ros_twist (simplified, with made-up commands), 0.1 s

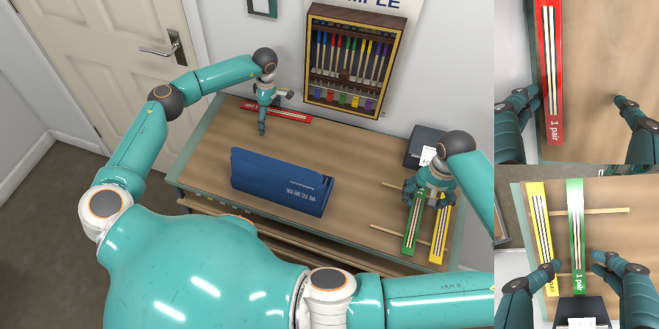R 446 -388 935, -1 0 -100, 0 100 0, 43, tips 0 -31 146, 12 30 147, -12 29 147. L 626 110 883, 0 0 -100, -100 -4 0, 112, tips 0 65 145, 12 -64 146, -12 -64 147. Base. Camera -128 -234 1855, 48 29 -83, 39 -92 -9

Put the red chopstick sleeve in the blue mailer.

right_twist: {linear: {x: 0.000, y: 0.000, z: 0.000}, angular: {x: 0.00, y: 0.00, z: 0.00}}
right_gripper: {position: 0.044}
right_thumb: {thumb_x: 0.000, thumb_y: 0.000, thumb_z: 0.000}
right_index: {index_x: 0.000, index_y: 0.000, index_z: 0.000}
right_middle: {middle_x: 0.000, middle_y: 0.000, middle_z: 0.000}
left_twist: {linear: {x: 0.008, y: -0.002, z: -0.032}, angular: {x: 0.00, y: 0.00, z: 0.00}}
left_gripper: {position: 0.113}
left_thumb: {thumb_x: 0.000, thumb_y: 0.000, thumb_z: 0.000}
left_index: {index_x: 0.000, index_y: 0.000, index_z: 0.000}
left_middle: {middle_x: 0.000, middle_y: 0.000, middle_z: 0.000}
cmd_vel: {linear: {x: 0.000, y: 0.000}, angular: {z: 0.00}}
